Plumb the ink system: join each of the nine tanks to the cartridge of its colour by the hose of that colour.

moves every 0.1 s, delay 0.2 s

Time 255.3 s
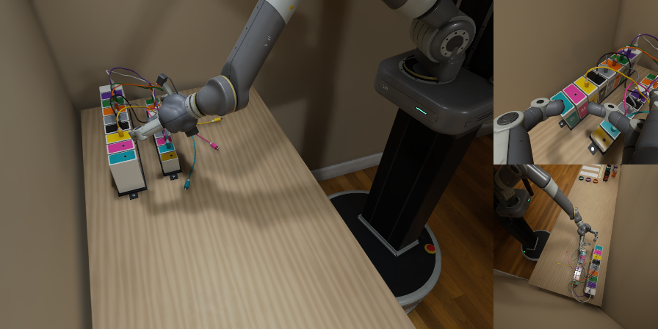C545 R431653444416552517531519593036t500469658i530624657m500529660r470621660e545545461

R520506537505486489500r500503497e515484532
R519510537504486488500r500503497e512489532
R519512538503486488500r500503497e511492533
R519511539502486489500r500503497
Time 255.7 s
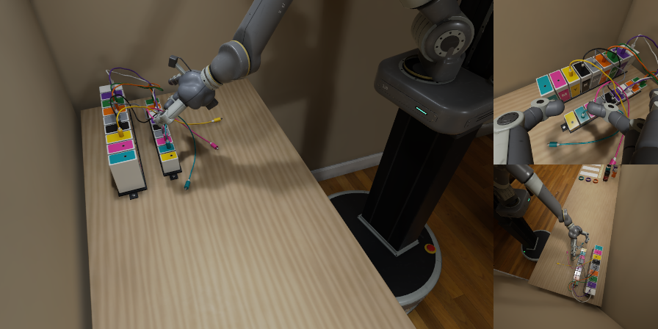C545 R442653458424564505513507599036t500469658i530625657m500529660r470619662e554534475

R519512538501487488500r500503497
R518512538501487487500r500503497
R517511536502487487500
R516511534503488487500
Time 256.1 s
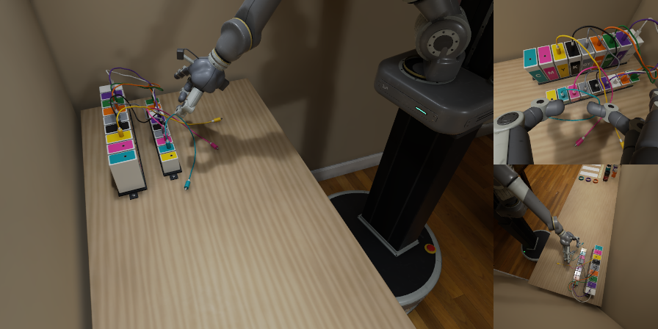C545 R450659474436577493493504600036t500469658i530625657m500529660r470617664e558531490

R515510532503489486500
R514510529504490486500
R514510528506491486500r500506495
R513511526506491485500
